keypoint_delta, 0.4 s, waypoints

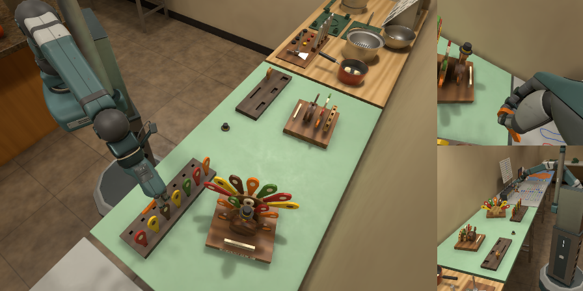R -151 656 320, 6 100 3, 57 -1 -82, 2, tips 16 37 124, 21 54 125, 4 54 126. Base. Camera 920, 1 80 60, 100 -1 0

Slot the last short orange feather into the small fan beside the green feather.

R499500500505500496499500503t502519492i499489496m500493496 B460500514
